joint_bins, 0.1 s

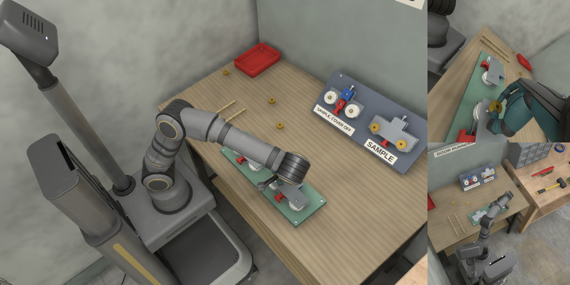R joints 32 21 -33 87 40 99 -131, 322 -257 55, 0 0 -100, 44 90 0, 11, tips 13 22 91, 14 54 92, 5 38 53. Torso joints 387. Base. Camera -17 -661 891, 25 59 -77, 80 -57 -17

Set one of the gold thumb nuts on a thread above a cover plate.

128 128 128 129 128 127 127 0 128 128 128 128 128 128 128 128 128 128 128 128 128
